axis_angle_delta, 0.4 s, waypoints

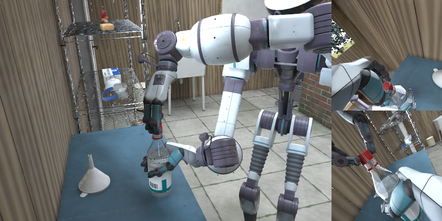R 760 -285 107, 74 -54 -40, -59 -81 0, 32, tips 22 33 151, 30 87 153, 6 85 154. L 730 -267 261, 0 0 -100, -95 -31 0, 24, tips 22 -37 152, 34 -81 154, 9 -82 153. Camera 1364 171 638, -78 -49 -39, -52 85 -4

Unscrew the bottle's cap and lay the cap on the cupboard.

right position: 0.0 0.0 0.0; rotation: 0.58 0.76 0.31 0.3; gripper: 2.4; thumb: 0.0 -0.1 0.0; index: 0.0 0.1 0.0; middle: 0.0 0.1 0.0
left position: -0.1 0.0 1.3; rotation: 0.00 0.73 -0.68 0.1; gripper: 1.0; thumb: 0.3 -2.8 -1.0; index: -0.2 1.2 -0.4; middle: -0.1 1.4 -0.5
